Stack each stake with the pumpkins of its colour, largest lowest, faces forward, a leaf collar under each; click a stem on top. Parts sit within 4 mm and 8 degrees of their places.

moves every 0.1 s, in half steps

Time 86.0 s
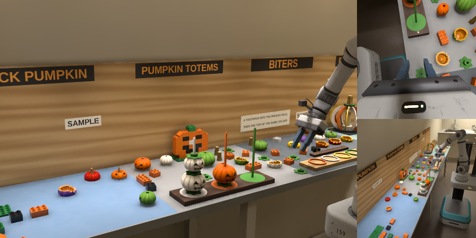C512 R621605602449582475457501590038e655494545

R539554547496500512500
R521544525497500508500
R508530512
R502516504
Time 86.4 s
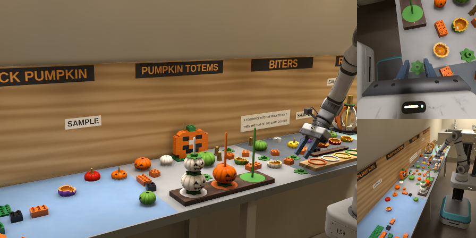C512 R625613607445579472457501590038e657499559

R500506500
hold
hold
R500516500
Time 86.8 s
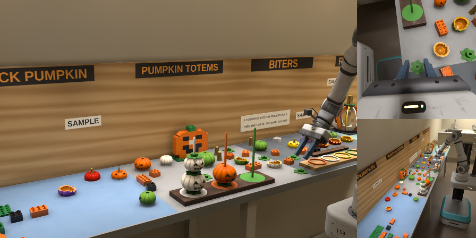C512 R625614607445579473457501590038e657500560

R500536500502500501500
R500550500
R500552500
R501544498
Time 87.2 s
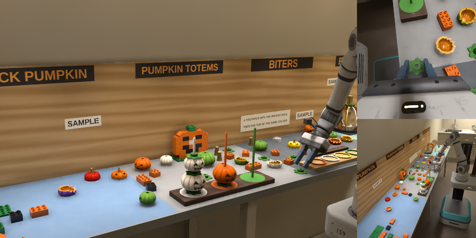C512 R625624607444579473457500590038e657503567

R501532498
R500516500
R500506500
hold
hold
